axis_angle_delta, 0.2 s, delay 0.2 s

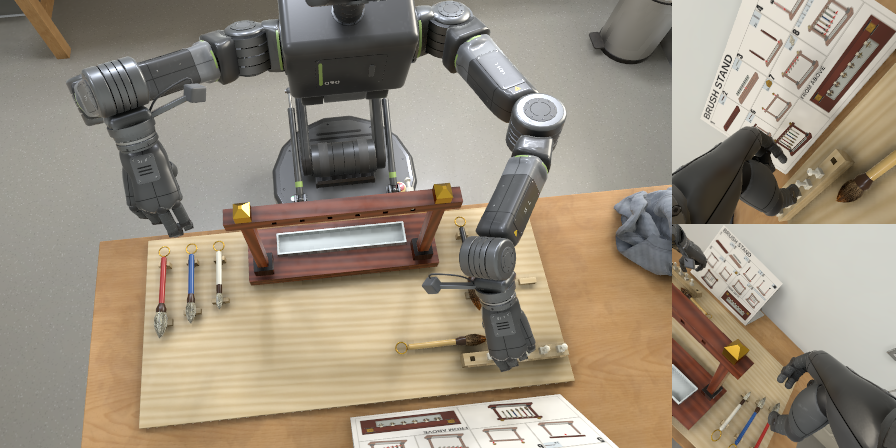R 522 -332 324, -1 0 -100, 99 17 -1, 40, tips 15 19 124, 24 75 125, 6 74 125, -10 40 66, -21 39 59. L 770 211 115, 8 35 -93, -100 4 -7, 20, tips 15 -23 124, 15 -71 125, 7 -44 74, -10 -40 66, -21 -39 59. Base. Camera 919 -103 1090, -41 3 -91, 11 99 -2

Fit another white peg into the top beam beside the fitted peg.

right position: 0.0 0.0 0.0; thumb: 0.0 0.0 0.0; index: 0.0 -0.1 0.0; ring: 0.0 0.0 0.0; little: -0.1 0.1 0.0
left position: 0.1 -0.9 -2.5; rotation: -0.14 -0.05 0.99 2.2; gripper: 1.9; thumb: 0.0 0.0 0.0; index: 0.0 0.0 0.0; middle: 0.0 0.0 0.0; ring: 0.0 0.0 0.0; little: 0.0 0.0 -0.1
base: 0.0 0.0 0.0
